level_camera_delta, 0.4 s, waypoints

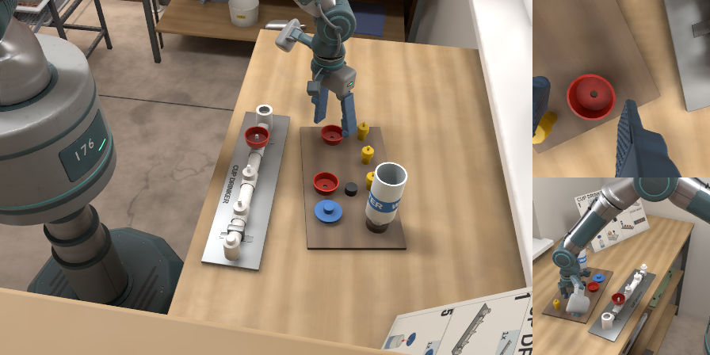R 126 741 837, 0 100 -1, -72 0 70, 68. Base. Camera 795, 0 75 66, 100 0 0

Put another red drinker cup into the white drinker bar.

R505530495500500499500 B500500500
